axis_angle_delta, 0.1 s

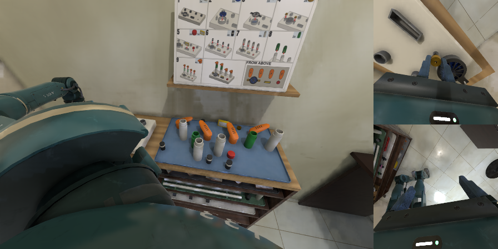R 282 -361 257, 0 0 -100, 0 -100 0, 110. L 38 741 97, 0 0 -100, -93 37 0, 25. Base. Head 49 41. Camera 84 64 528, 49 57 -66, 76 -65 0

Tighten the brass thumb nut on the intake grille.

right position: 0.0 0.0 0.0
left position: 0.1 -0.1 0.0; rotation: -0.74 -0.67 0.11 0.4; gripper: 1.5
base: 0.0 0.0 0.0
head: -0.1 0.0
